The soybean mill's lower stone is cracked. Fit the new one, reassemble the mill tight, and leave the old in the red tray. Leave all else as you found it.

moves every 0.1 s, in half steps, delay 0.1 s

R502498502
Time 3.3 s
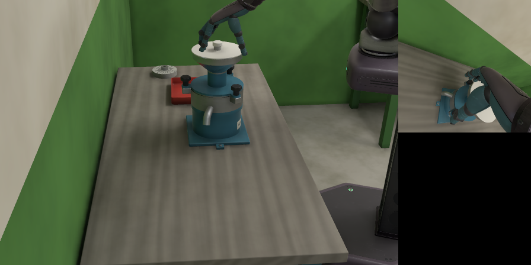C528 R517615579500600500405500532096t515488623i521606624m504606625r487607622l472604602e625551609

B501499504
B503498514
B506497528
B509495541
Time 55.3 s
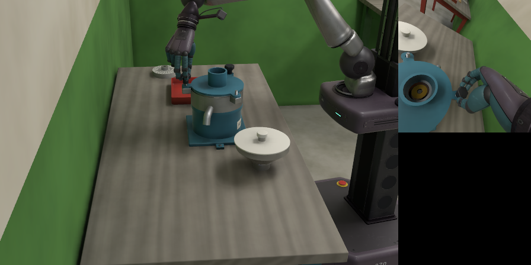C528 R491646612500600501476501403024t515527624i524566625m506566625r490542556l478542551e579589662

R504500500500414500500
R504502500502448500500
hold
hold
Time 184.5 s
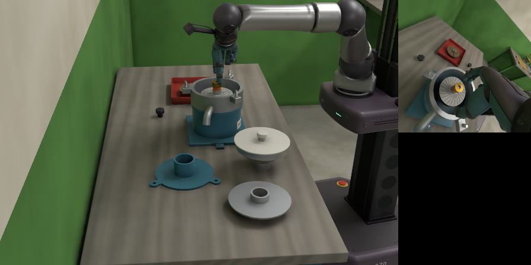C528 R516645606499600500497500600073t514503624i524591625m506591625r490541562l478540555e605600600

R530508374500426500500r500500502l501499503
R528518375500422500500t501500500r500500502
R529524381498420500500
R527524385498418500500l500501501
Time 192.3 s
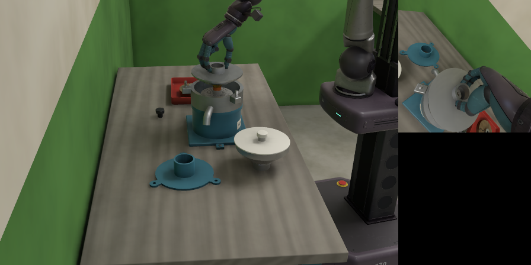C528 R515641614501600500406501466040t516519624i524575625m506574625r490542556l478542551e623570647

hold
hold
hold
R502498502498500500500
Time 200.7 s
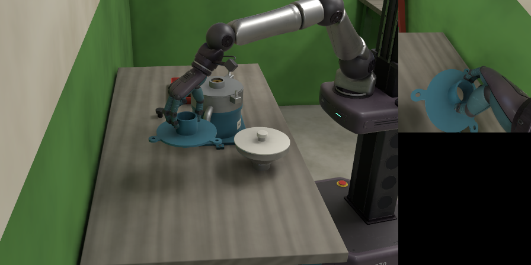C528 R492653556500600500411500453051t515513625i524579626m506579625r490542556l478541551e593596613

R534394581500522500500
R538408592500522500500e560446533
R543424604500522500500
R547438610500522500500
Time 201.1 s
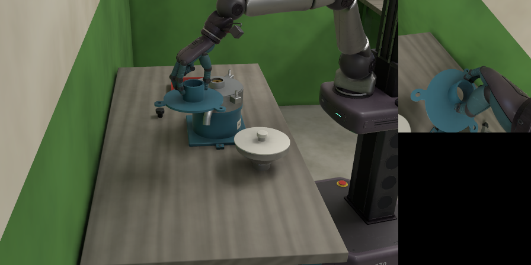C528 R498636570500600500406500466051t515513625i524579626m506579625r490542556l478541551e602586619

R549454618500522500500
R550470622502520500500
R550488624502520500500
R550504624500518500500
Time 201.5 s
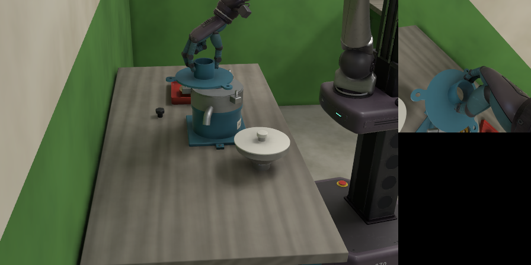C528 R505629590500600500402500478051t515513625i524579626m506579625r490542556l478541551e614577628

R549522618500516498500
R545536608500514498500
R534546583502512500500
R522550551502508500500
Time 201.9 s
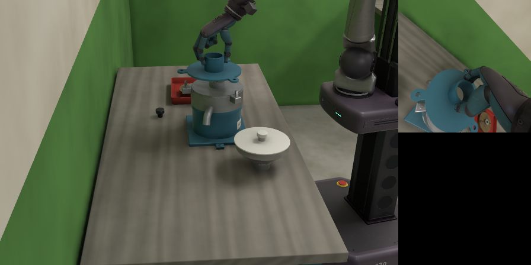C528 R513634610500600499401500488051t515513625i524579626m506579625r490542556l478541551e623571640

R511540524
R504522510500502500500
hold
hold
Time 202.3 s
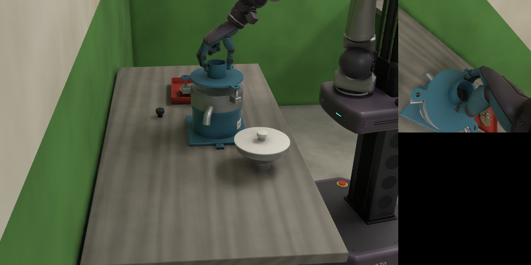C528 R514640614500600500400500490051t515513625i524579626m506579625r490542556l478541551e625570642

R502496502
hold
R502498502
R502498502500498500500
R504500504498496498500
R502502504
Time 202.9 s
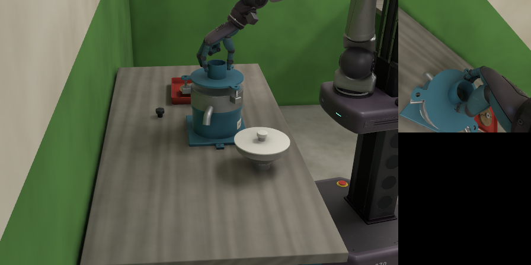C528 R515641614500600500400500490051t515513625i524579626m506579625r490542556l478541551e625570642

R502506504
R502510502500500500500
R502510502
R502510502t502537490m500482495l500501500
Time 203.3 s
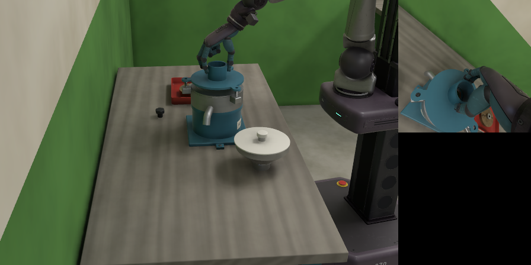C528 R515642614501600499401501489051t515513625i524579626m506579625r490542556l478541551e625570643

R502510502
R502510502
R502510502
R502510502
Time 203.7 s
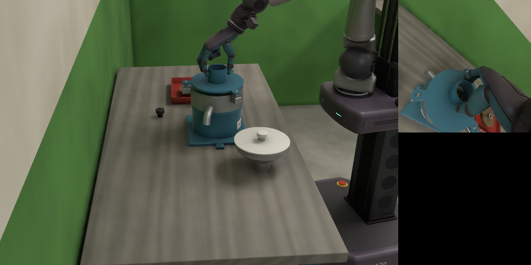C528 R515645614501600500401501489051t515513625i524579626m506579625r490543556l478542551e625570642

R502510502
R500508502
R502504502
hold
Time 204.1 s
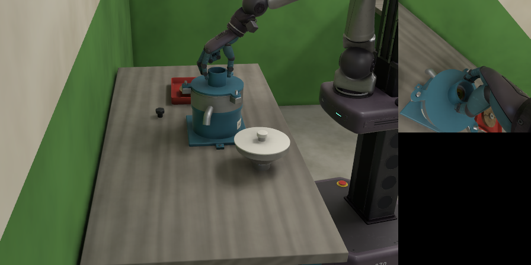C528 R515647614501600500401501489051t515513625i524579626m506579625r490543556l478542551e624571641

hold
R502500502t501525495i499487498m500488497
Rt500506500i500497500m500497500
R502498502t500499500i500502500m500501500
R502494502t500497500i500504500m500503500
R502476502t500493500i500506500m500506500r500500501l500500501
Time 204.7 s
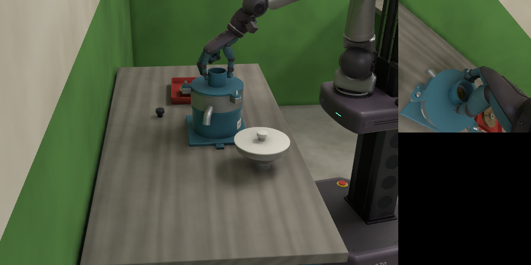C528 R515647614501600500401501489055t515511625i524581626m506580626r490543556l478542551e624571641

R502454504t500487499i500513499m500514499r500500503l501498503
R505436512500496500500t500491500i500508500m500510500r500499503l501497504
R511432526500492500500t500497500m500505500r500498506l501499504
R523450557500486500500r500499504l500500503
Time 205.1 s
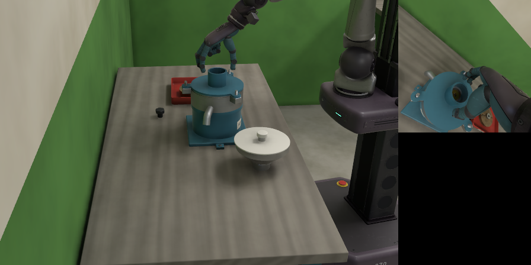C528 R515640615501600500401501488078t515500624i524592625m506593625r490542559l478540554e625570643

R536476586500480500500t500502500m500499500r500500504l500500503
R545510608500474500500r500500502
R549536616500468500500r500500502
R549556616500466500500r500500502l501500501
